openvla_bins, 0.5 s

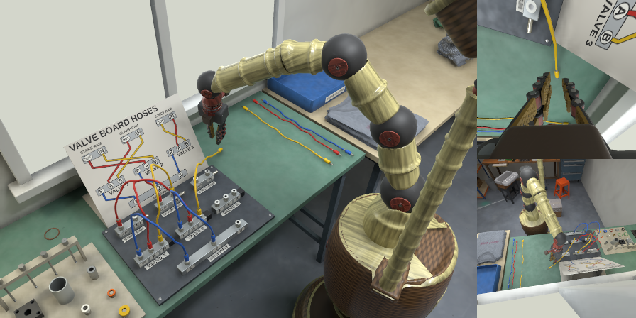R -81 -86 1428, 1 51 86, -88 -40 25, 22. Base. Camera 1049, -1 -72 -69

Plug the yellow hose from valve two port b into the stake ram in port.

129 147 172 147 140 94 42 128 128 128
